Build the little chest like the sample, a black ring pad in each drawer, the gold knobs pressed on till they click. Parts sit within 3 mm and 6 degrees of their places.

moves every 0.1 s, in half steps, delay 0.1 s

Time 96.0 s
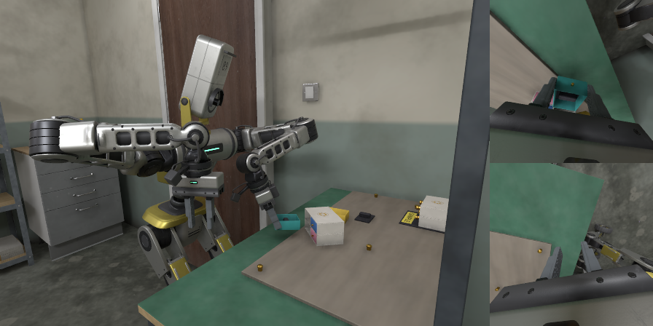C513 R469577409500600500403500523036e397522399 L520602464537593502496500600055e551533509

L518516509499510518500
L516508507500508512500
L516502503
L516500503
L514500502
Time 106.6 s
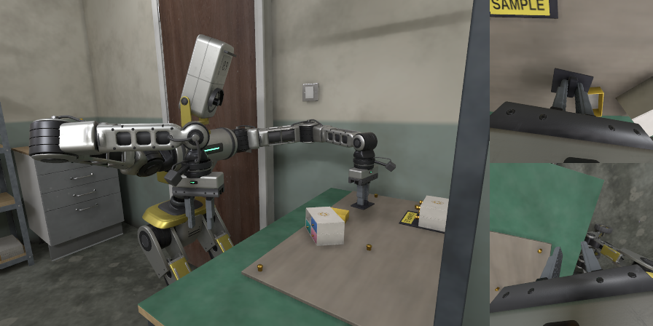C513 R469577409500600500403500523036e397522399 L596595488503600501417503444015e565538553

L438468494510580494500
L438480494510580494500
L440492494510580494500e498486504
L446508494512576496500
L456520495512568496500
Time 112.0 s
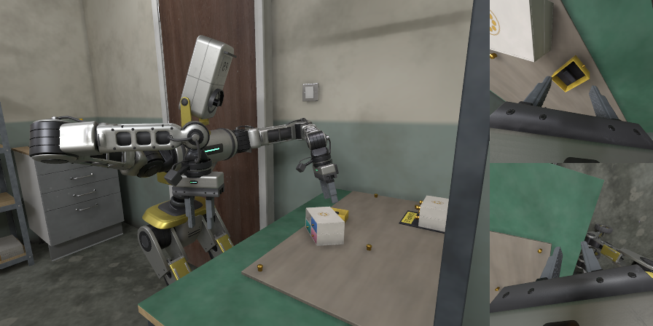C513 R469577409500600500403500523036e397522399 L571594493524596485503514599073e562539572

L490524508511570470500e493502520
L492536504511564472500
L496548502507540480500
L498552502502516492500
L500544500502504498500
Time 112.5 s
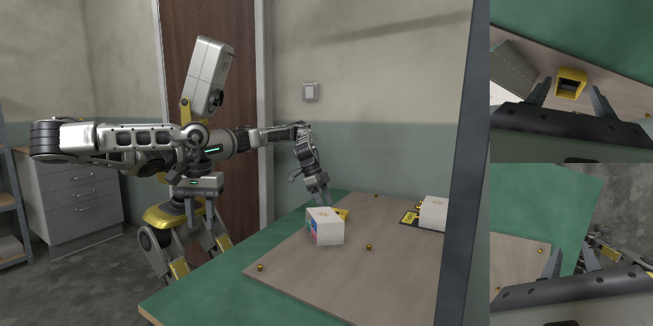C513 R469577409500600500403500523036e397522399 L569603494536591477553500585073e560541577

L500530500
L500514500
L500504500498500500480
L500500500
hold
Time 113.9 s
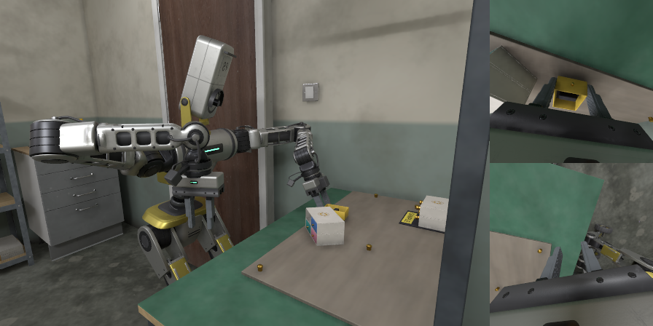C513 R469577409500600500403500523036e397522399 L569604494535591477553501585055e561543577

L467414481502486500500
L449418472502482502500e512454446
L433430464500478502500e511450422
L423444455500476502500e507452404
L417458453502476502500e500456392
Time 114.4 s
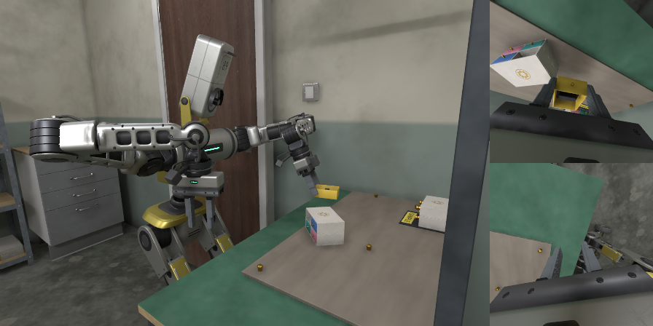C513 R469577409500600500403500523036e397521399 L556583487538591484539500592055e563532565

L414468451502474500500
L412480449500474500500
L410492447500474500500
L412508445500472500500
L416524445500470500500e448476384
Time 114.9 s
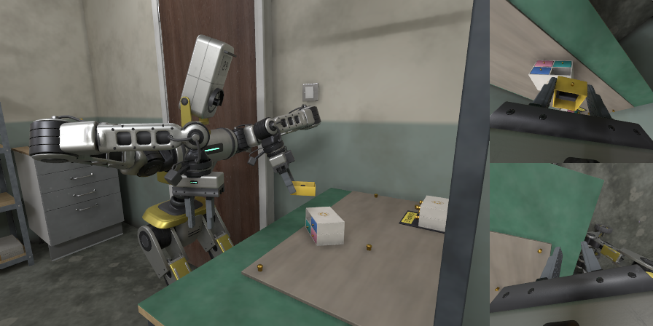C513 R469577409500600500403500523036e397522399 L533577473540591494516499599055e559523534

L433546456498472498500e449482406
L455560466498476498500e460506427
L481556479500482500500
L496540490500490500500
L502520498
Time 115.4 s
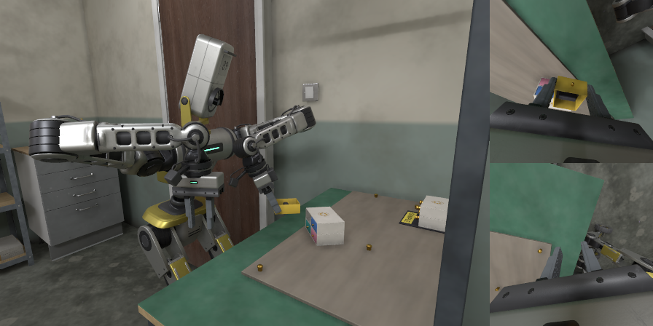C513 R469577409500600500403500523036e397521399 L520589464542591503494499600055e548522511

hold
hold
hold
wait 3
L502508502498504506500
L506516504498506512500
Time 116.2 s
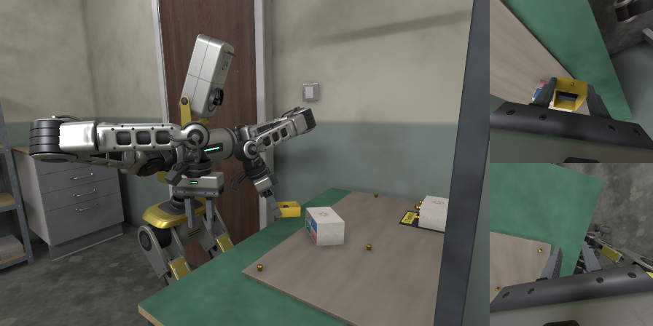C513 R469577409500600500403500523036e397521399 L520591464542591503494499600055e548524510

L514522508499510518500
L518522509499514522500
L518516509499512518500
L516508507500506510500
L514502502500504504500
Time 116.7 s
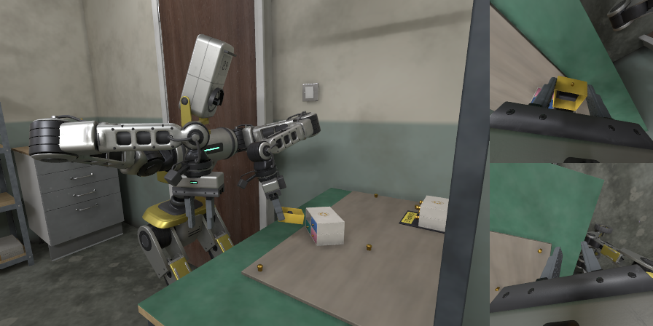C513 R469577409500600500403500523036e397521399 L524596466528596499503500600055e556529519

L516500501500502502500
L516500501
L512500502
L508496504
L504496504500498498500
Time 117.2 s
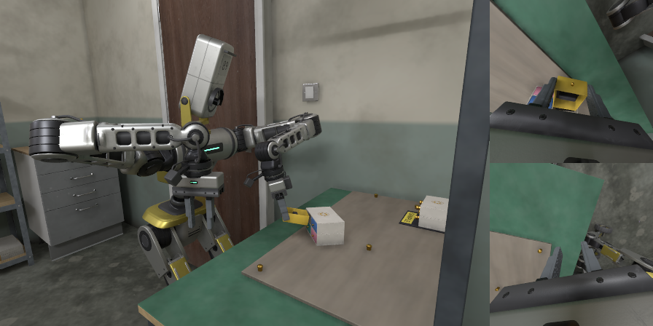C513 R469577409500600500403500523036e397521399 L527596466525597498505501600055e558530523

L506500500500494492500
L508508496500492486500
L510510492501490482500
L514512492501488480500
L516510495501490484500
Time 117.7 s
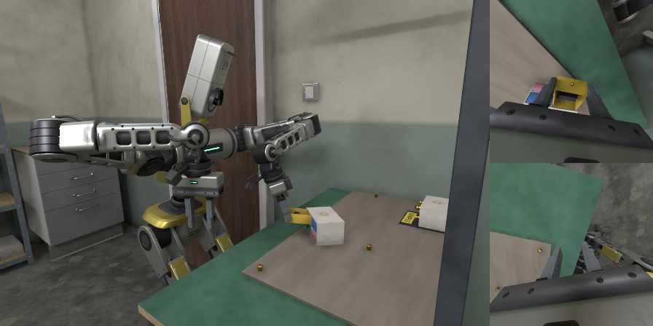C513 R469577409500600500403500523036e397521399 L529597466534594500499500600055e556529520

L518506497500494488500
L522504499
L524502501
L528500501
L528500501
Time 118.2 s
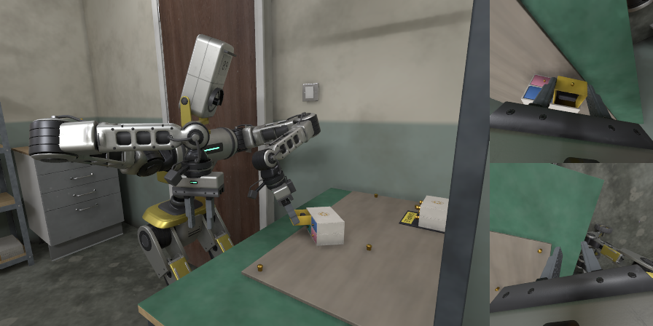C513 R469577409500600500403500523036e397521399 L535599465542591502494500600055e555529518

L522500501
L516500501
hold
hold
hold
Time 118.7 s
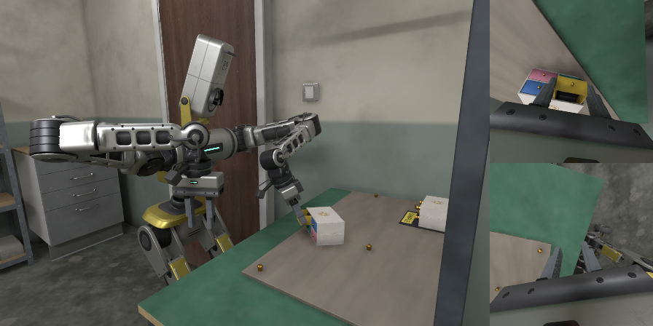C513 R469577409500600500403500523036e397521399 L540599465542591502494500600055e557529521

hold
hold
L500500500500500500513
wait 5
L488500500
L474500499
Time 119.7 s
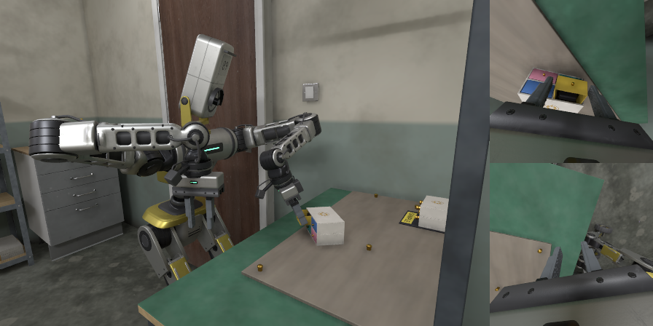C513 R469577409500600500403500523036e397521399 L540599465542591502494500600068e557529521

L468500499
L472500497e489494482
L482500497
L494500500
hold
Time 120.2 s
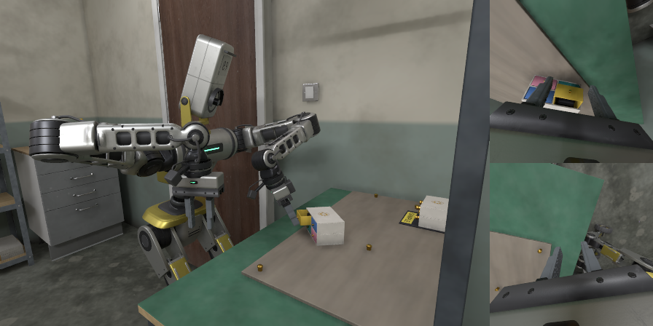C513 R469577409500600500403500523036e397522399 L533599465542591502494500600068e554529517

L500500500500500500460
L500500500500500500460
L500500500500500500471
hold
hold
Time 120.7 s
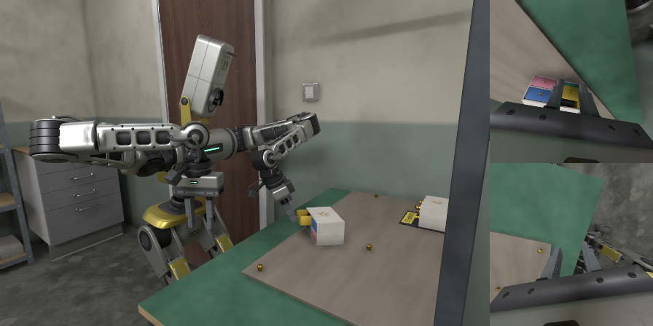C513 R469577409500600500403500523036e397522399 L533599465542591502494500600024e554529517

hold
L502500500
L508500500
L518500501
L526500501
L532500503
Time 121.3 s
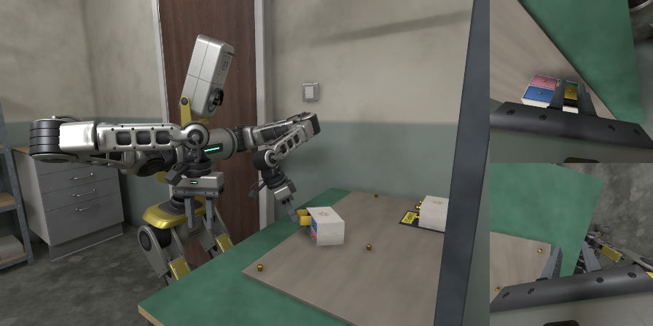C513 R469577409500600500403500523036e397522399 L535599465542591502494500600022e555529518

L532500503
L530500501
L520500501
L512500500
L506500500
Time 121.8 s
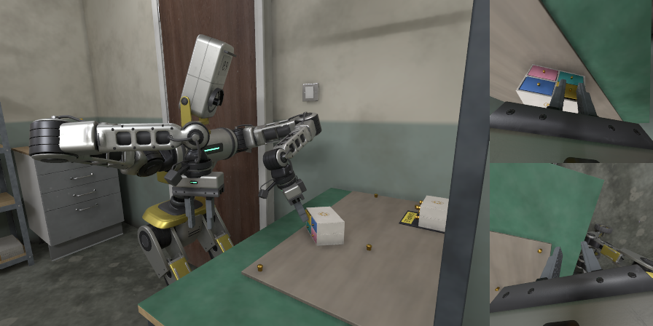C513 R469577409500600500403500523036e397522399 L543599466542591502494500600022e557529523

hold
hold
L488496500
L474490497498496502500
L456486491488478508500
